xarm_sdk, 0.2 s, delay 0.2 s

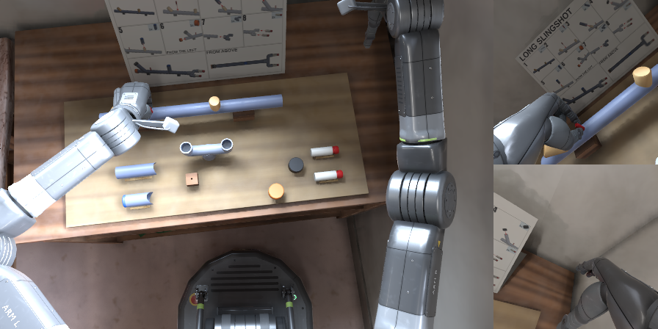R 740 -274 276, 5 -1 -100, 99 -11 5, 96, tips 15 -12 123, 21 106 124, 4 106 125, -13 107 122, -28 104 102. L 604 227 108, 6 0 -100, -100 -1 -6, 0, tips 14 -38 123, 17 -54 125, 7 -45 63, -10 -43 56, -22 -42 51. Base. Camera 267 -2 1019, 21 -1 -98, -2 -100 1
right.set_servo_cartesian([739.8, -273.9, 275.9, 177.1, 0.0, 83.4])
right.set_gripper_position(850)
right.move_thumb(15.0, -12.1, 123.0)
right.move_index(21.1, 105.7, 124.2)
right.move_middle(4.0, 106.3, 125.3)
right.move_ring(-12.5, 106.7, 121.6)
right.move_little(-28.1, 104.4, 102.2)
left.set_servo_cartesian([603.6, 227.0, 108.1, -176.5, 0.2, -89.4])
left.set_gripper_position(0)
left.move_thumb(14.3, -37.8, 123.4)
left.move_index(16.7, -54.3, 124.9)
left.move_middle(6.5, -45.2, 62.8)
left.move_ring(-9.9, -42.7, 56.2)
left.move_little(-21.9, -41.7, 50.6)
base.move(0.0, 0.0, 0.0)

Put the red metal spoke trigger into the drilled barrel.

right.set_servo_cartesian([740.3, -273.9, 275.9, 177.1, 0.0, 83.4])
right.move_thumb(14.9, -12.0, 123.1)
right.move_index(21.1, 105.6, 124.3)
right.move_ring(-12.6, 106.7, 121.6)
left.set_servo_cartesian([602.8, 226.4, 100.2, -176.8, 0.3, -89.5])
left.move_thumb(17.9, -53.9, 118.3)
left.move_index(19.2, -39.3, 119.1)
left.move_middle(6.5, -45.2, 62.7)
left.move_ring(-10.2, -42.1, 56.1)
left.move_little(-21.5, -41.7, 50.5)
base.move(0.1, -0.1, 0.0)
